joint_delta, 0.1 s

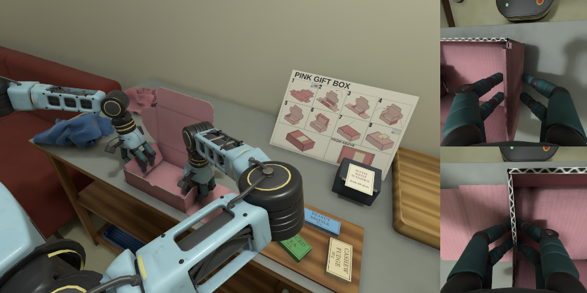R joints 100 32 -111 94 98 -73 -30, 486 -116 17, 0 1 -100, 0 100 1, 0, tips 17 -5 131, 19 8 131, -19 7 130, -19 -7 130. L joints 88 43 -96 100 96 -70 -34, 480 102 34, 0 -27 -96, 0 96 -27, 27, tips 19 20 129, 19 -23 130, -19 -23 130, -19 18 129. Torso joints 602. Base. Camera 63 -389 614, 70 34 -63, 48 -88 5

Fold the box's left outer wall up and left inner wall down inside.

R495498495498495504500500t501513494i500480490m500483491r500518491 L489521506505506516480481t500496499i500513497m500512497r500493498 B500500500
